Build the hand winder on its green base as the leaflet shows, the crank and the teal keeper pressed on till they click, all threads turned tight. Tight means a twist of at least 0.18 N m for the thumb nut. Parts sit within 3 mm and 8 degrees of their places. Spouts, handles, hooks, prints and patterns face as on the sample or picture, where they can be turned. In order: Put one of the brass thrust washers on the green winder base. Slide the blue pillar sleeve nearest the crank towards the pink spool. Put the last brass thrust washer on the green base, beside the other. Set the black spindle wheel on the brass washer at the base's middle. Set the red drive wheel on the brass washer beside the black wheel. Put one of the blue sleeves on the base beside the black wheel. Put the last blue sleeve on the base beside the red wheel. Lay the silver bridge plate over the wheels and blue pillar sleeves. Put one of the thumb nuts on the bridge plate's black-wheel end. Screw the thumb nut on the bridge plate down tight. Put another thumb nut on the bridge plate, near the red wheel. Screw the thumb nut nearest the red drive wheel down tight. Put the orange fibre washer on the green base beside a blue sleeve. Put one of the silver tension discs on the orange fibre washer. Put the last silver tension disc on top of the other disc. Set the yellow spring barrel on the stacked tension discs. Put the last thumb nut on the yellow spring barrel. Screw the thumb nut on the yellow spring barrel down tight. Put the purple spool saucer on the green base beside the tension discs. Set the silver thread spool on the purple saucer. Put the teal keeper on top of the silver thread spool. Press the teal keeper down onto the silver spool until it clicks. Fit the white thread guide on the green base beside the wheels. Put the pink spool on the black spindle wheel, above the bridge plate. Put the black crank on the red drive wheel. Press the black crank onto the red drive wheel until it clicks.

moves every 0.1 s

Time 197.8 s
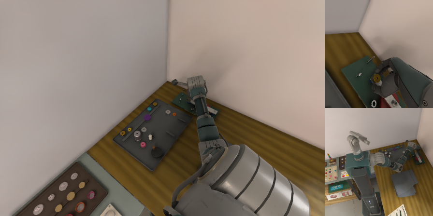C548 R538659405501600499517500599034t516522624i524571625m507572625r490540564l478539557e541626301 E454548

R500498499501447500500r500500502
R500499499500447501500t499499500r500500502
R501498499500447501500t499501500r500500501
R501498499501448501500t500505500i499497500m500497500r500500499
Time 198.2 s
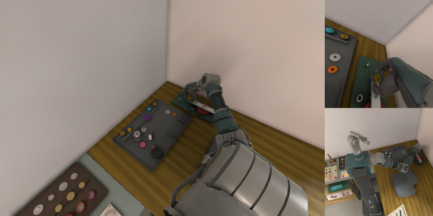C548 R538659405501600499444501583034t515522624i524571625m507572625r490540566l479539559e556617304 E454548

R500498500501449501500t500502500r499500500
R499498499500450500500t500503500i500496500m500496500r499500500
R500497499500460501500t500503500i500495500m500495500r500500501
R501498498501477501500m500495500
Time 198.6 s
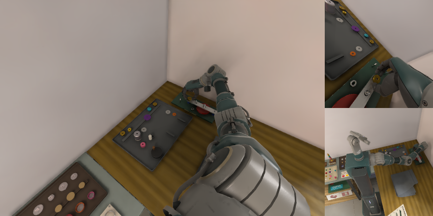C548 R537659405500600499406500534025t515526624i524566625m507566625r490540566l479539559e555603318 E454548

R501500497501491500500i500495500m500495500
Rt500498500i500495500m500495500
Rt500499500i500499500m500499500
Rt500504499i500498499m500498499r500500499
Rt501510498i499496498m500496498r500500497l500501498
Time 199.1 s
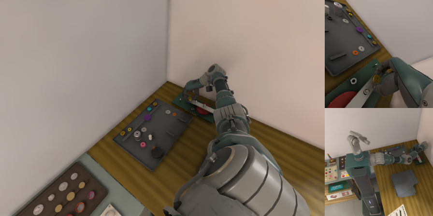C548 R538659405500600500405500530023t515526624i524564625m507564625r490540566l479539559e554601321 E454548

R500499497500509500500t501513497i499495498m499494497l501500497
R500499497500526500500r500500497e508524477
R500499497500540501500t500509498m500495498r500500497l501501497
R500499498500549501500t501510498i499494499m500494498r500500497l500500498
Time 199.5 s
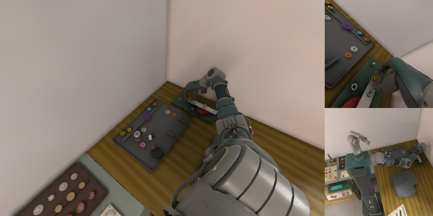C548 R538660405500600500419500559020t514529623i524563625m506564625r490540563l479539556e557610312 E454548

R500499498500552501500r500500497l500500498
R500499498500553500500t503509498r500500497l500500498e489526476
R500499499500554500500i499493498l500501498
R500499499500554500500m500492497r500501497l500501498
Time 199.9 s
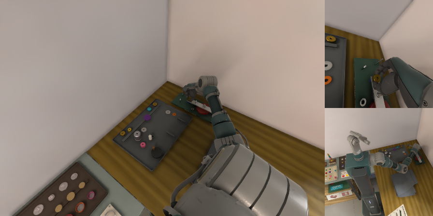C548 R538660405500600500473500596019t515530624i524564626m506564625r490540559l479539554e554621301 E454548

R500499499500554500500
R500500498499554500500
R500499498499554500500t500510498m500494498r500501499l500501499
R500499498499554500500
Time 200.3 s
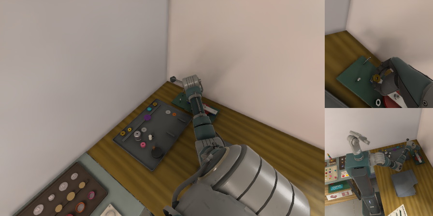C548 R538659405499600500556501583019t516529624i524564625m507563625r490541557l478540552e536625303 E454548

R500499498499554500500
R500499498499554500500t500509497i499494498m499495498r499501499l500501499
R500499498500549500500t500507498i499496499m499497499
R500499498500531499500t500502500i500499500m500499500r500501500l500500501
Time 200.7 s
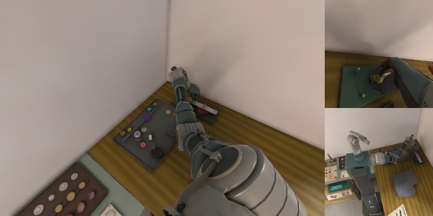C548 R538659405499600500598501522020t516528624i524563625m506563625r490542556l478542551e520616316 E454548

R500499498500512499500t500499500i500501500m501501500r501499501l500499501
R500498498t501499500i500502500m501502500
R500498498500494500500t501498500i500503500m500503500
R500498499500475500500t500498500i500503500m500503500
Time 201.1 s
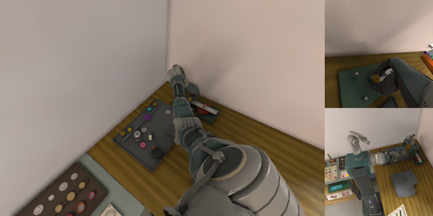C548 R538659405500600500599500514024t516526624i524565625m507565625r491541557l478541552e518614318 E454548

R500498499500457500500t500495500i500506500m500506500r500500501l501500501
R501498498501448500500t499497500m500505500r500498503l501499504e537527468
R501498498501446500500r499499506l500499503
R500498499501446499500r499499504l501498504
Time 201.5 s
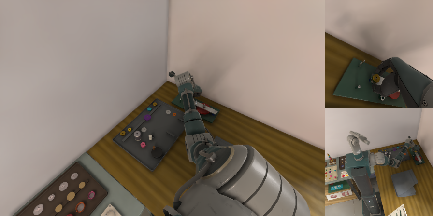C548 R538659405500600499575501566033t516523624i524571625m507570625r491540559l479540554e532625305 E454548

R499498500501447500500l501498503
R500498500501447500500r500500502l501499503
R500498499501447500500r500500502
R500498499501447501500r500500502
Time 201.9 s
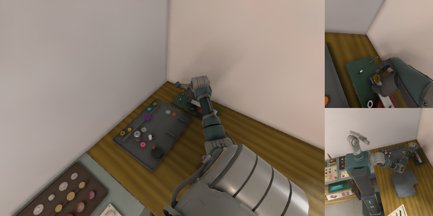C548 R538659405501600499508501600034t515523624i524571625m507571625r490540563l479538558e549623301 E454548

R500498499501447501500t500501500i499499500r500501502l500501502
R501498499501447501500t500505499i499497499m499498499r500501501l500501501
R501498499501448501500t500503500i500497500m500497500r500501501l500500501
R500497500501449501500i500499500m500499500
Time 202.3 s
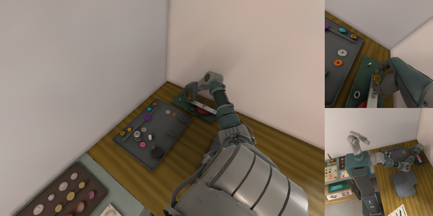C548 R538659405501600500430501571029t515526624i523569625m506569625r490540565l479539559e559612309 E454548

R499498499500453500500t500499501r500500501
R500498498501468500500t500504500i500496500m500496500
R501499497501485501500
Rt500506500i500495500m500495500
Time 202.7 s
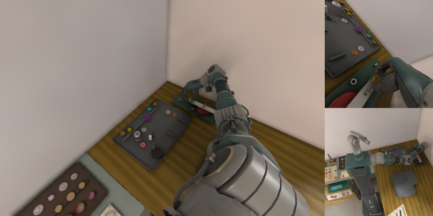C548 R538659405500600500405500531024t515527625i524566625m507566625r490540566l479539560e555601320 E454548

Rt500499500i500495500m500495500
R499499498i500495500m499500500
Rt500504499i500499500m500498499r500500499
R500499498500502500500t501512497i499498499m500497498r500500497l500501498
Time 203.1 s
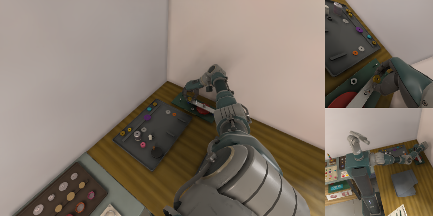C548 R537659405500600500405499531023t515526625i524563626m506565625r490540566l479539560e554601320 E454548

R500499498500517500500t501513497l501500497
R500499498500534500500t500509498r500500497e513529470
R500499497500545500500t500509498i499497499r500500497l501501497
R500499498500551501500t501509498i499495499m499495499r500500497l501500498
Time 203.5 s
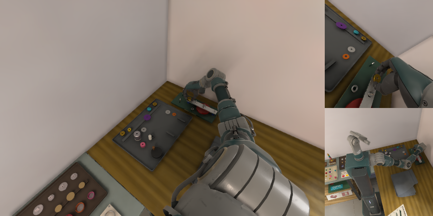C548 R538660405500600500419500559020t514530624i524565626m507565625r490540563l479539557e559611310 E454548

R500499499500553501500t502510497i499494498m499494498r500500497l500500498e496527473
R500499499500554501500t503512497r500500497l500500498
R500499499500554501500m500494498l500500498
R500499499500554500500r500501497l500501498
